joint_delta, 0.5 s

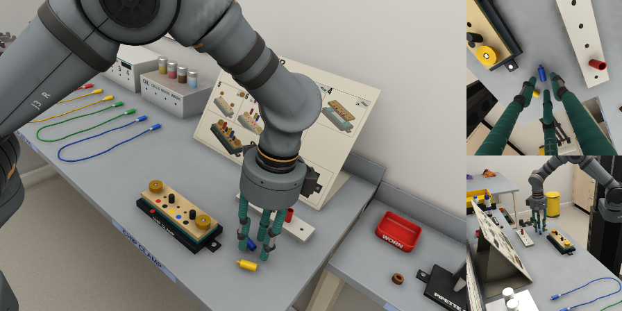R joints 30 70 40 92 -15 57 25, 127 -478 26, 1 1 -100, 64 -77 0, 36. Torso joints 695. Base. Camera -195 -233 502, 72 -39 -57, -40 -91 10

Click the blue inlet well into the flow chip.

R497504510503505484504478
